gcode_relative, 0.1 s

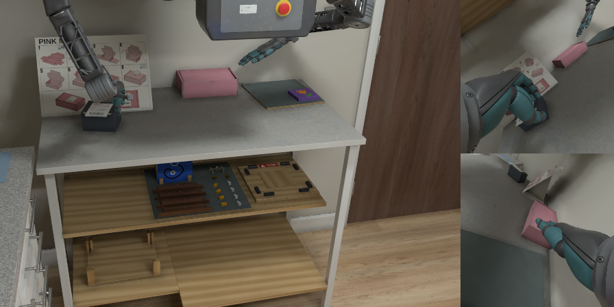R 528 -241 1000, 1 5 -100, 19 98 5, 30, tips 56 104 74, 27 144 97, 4 154 102, -17 145 97. L 142 402 1037, 41 -11 -91, -88 23 -42, 33, tips 15 -23 124, 21 -71 125, 4 -71 125, -13 -72 122. Base. Camera -1503 491 1732, 85 -25 -47, -26 -96 4

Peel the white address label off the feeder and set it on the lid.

T1 G91 G1 X0.0 Y0.0 Z0.0 A0.0 B0.0 C0.0 S30.0
T2 G91 G1 X0.0 Y0.0 Z0.0 A0.0 B0.0 C0.0 S33.3
M100 (base) 0.5 18.1 0.0
